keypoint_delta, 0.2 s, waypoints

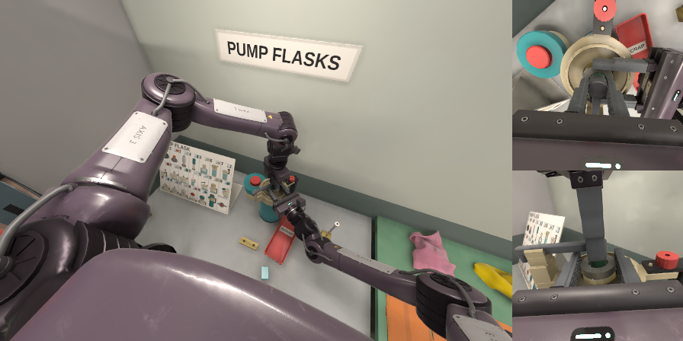R 75 602 405, -48 0 88, 88 0 48, 47. L 75 580 406, 0 100 0, 48 0 -88, 25. Camera 845, 0 77 63, 100 0 0

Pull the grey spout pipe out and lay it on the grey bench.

R500503499508502504494501496 L499500500497501507504501493
